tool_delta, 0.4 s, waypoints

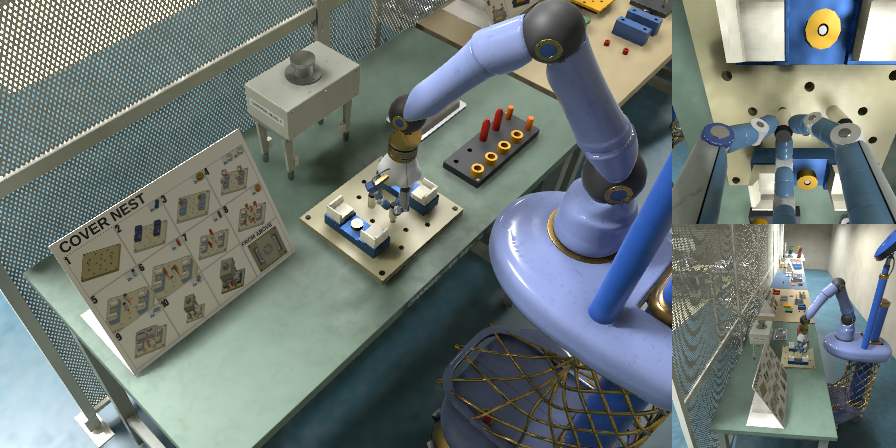R 131 1080 969, -4 100 -4, -27 3 96, 11, tips 0 -15 146, 13 6 145, -10 6 145. Base. Camera 1146, 0 76 65, 100 0 0

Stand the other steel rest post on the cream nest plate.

R499499512500500500489t500521489i476487484m523486483 B500500500
